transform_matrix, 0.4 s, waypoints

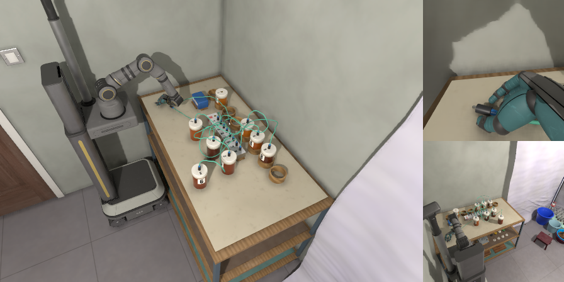R 362 119 21, -66 36 -65, 43 90 6, 15, tips 13 20 104, 13 60 105, 5 37 62. Base. Camera 58 -1353 1187, 30 61 -73, 90 -43 0
matrix: -0.610 0.431 -0.665 0.362 0.241 0.900 0.362 0.119 0.754 0.060 -0.654 0.021; gripper: 0.015; thumb: 0.013 0.020 0.104; index: 0.013 0.060 0.105; middle: 0.005 0.037 0.062
base: 0.000 0.000 0.000

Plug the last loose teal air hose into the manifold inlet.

matrix: -0.612 0.431 -0.663 0.362 0.244 0.900 0.361 0.119 0.753 0.059 -0.656 0.014; gripper: 0.000; thumb: 0.012 0.025 0.104; index: 0.013 0.053 0.106
